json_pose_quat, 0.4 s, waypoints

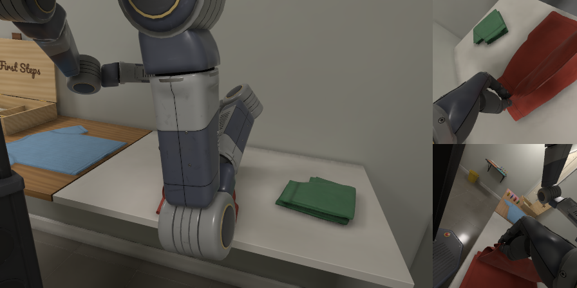R 268 -13 144, -10 25 -96, -36 90 27, 0, tips 13 38 124, 22 48 125, 2 49 126, -13 47 121, -27 49 109. L 517 104 84, -10 24 -97, -35 90 26, 0, tips 17 -38 126, 22 -53 126, 8 -52 126, -13 -47 121, -27 -49 109. Base. Camera -186 -479 462, 75 54 -37, 61 -79 7
{"right": {"position": [0.268, -0.013, 0.144], "rotation": [0.024, 0.186, -0.973, -0.132], "gripper": 0.000, "thumb": [0.013, 0.038, 0.124], "index": [0.022, 0.048, 0.125], "middle": [0.002, 0.049, 0.126], "ring": [-0.013, 0.047, 0.121], "little": [-0.027, 0.049, 0.109]}, "left": {"position": [0.517, 0.104, 0.084], "rotation": [0.025, 0.184, -0.974, -0.129], "gripper": 0.000, "thumb": [0.017, -0.038, 0.126], "index": [0.022, -0.053, 0.126], "middle": [0.008, -0.052, 0.126], "ring": [-0.013, -0.047, 0.121], "little": [-0.027, -0.049, 0.109]}, "base": [0.000, 0.000, 0.000]}

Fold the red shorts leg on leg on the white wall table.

{"right": {"position": [0.275, -0.039, 0.119], "rotation": [0.033, 0.185, -0.968, -0.166], "thumb": [0.020, 0.075, 0.104], "index": [0.018, 0.027, 0.114], "middle": [0.005, 0.037, 0.119], "ring": [-0.013, 0.047, 0.122]}, "left": {"position": [0.522, 0.093, 0.074], "rotation": [0.032, 0.183, -0.969, -0.165], "thumb": [0.020, -0.081, 0.102], "index": [0.019, -0.030, 0.115], "middle": [0.005, -0.041, 0.120], "ring": [-0.012, -0.048, 0.122]}}
